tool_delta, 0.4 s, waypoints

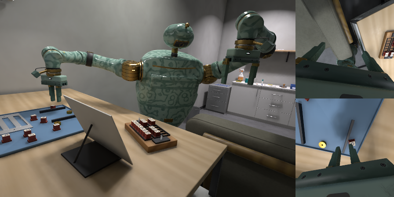R -450 235 806, 1 100 1, -98 0 22, 25. L 358 70 645, 0 100 0, -98 0 -19, 110. Base. Camera 301, 2 24 97, 100 -6 0

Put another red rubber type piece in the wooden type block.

R497524511499500500500 L500500500 B500500500
